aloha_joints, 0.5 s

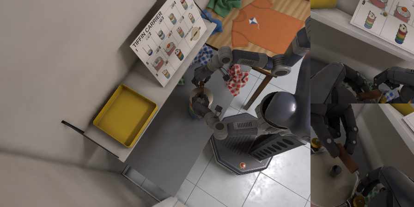R joints -32 13 3 91 13 -70 -22, 435 54 255, 1 1 -100, 64 77 1, 29, tips 15 25 125, 24 68 125, 6 68 126, -10 40 66, -22 39 59. L joints 46 -27 -10 110 65 -64 -16, 384 140 302, 30 -83 -47, -94 -34 0, 10, tips 15 -34 124, 24 -60 125, 5 -59 125, -10 -43 56, -22 -42 51. Torso joints 842. Base. Camera 207 579 1484, 29 -21 -93, -82 -55 -13
[0.795, -0.480, -0.177, 1.915, 1.127, -1.125, -0.271, 0.11, 0.015, -0.034, 0.124, 0.024, -0.060, 0.125, 0.005, -0.059, 0.125, -0.010, -0.043, 0.056, -0.022, -0.042, 0.051, -0.560, 0.232, 0.050, 1.596, 0.225, -1.213, -0.382, 0.30, 0.015, 0.025, 0.125, 0.024, 0.068, 0.125, 0.006, 0.068, 0.126, -0.010, 0.040, 0.066, -0.022, 0.039, 0.059, 0.842, 0.000, 0.000, 0.000]

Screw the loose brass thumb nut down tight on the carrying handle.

[0.795, -0.480, -0.179, 1.916, 1.124, -1.123, -0.269, 0.00, 0.018, -0.052, 0.117, 0.023, -0.054, 0.123, 0.005, -0.046, 0.118, -0.010, -0.043, 0.055, -0.021, -0.041, 0.052, -0.561, 0.232, 0.050, 1.596, 0.222, -1.213, -0.378, 0.18, 0.015, 0.026, 0.125, 0.024, 0.059, 0.125, 0.006, 0.057, 0.125, -0.010, 0.040, 0.066, -0.021, 0.039, 0.059, 0.842, 0.000, 0.000, 0.000]
